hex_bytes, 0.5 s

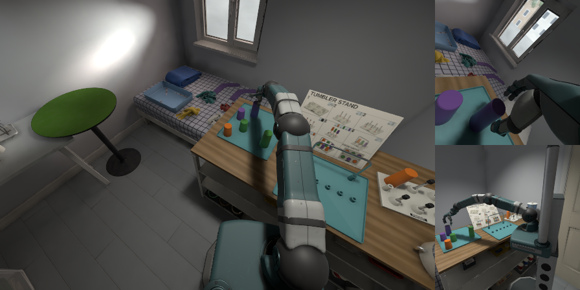R 258 620 826, 1 98 18, 10 -18 98, 61, tips 16 9 125, 24 84 125, 6 84 126. Base. Camera 765, 0 79 61, 100 0 0

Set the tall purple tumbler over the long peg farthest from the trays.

8618448137F88067EE5EA800800800800800800800800800800800800
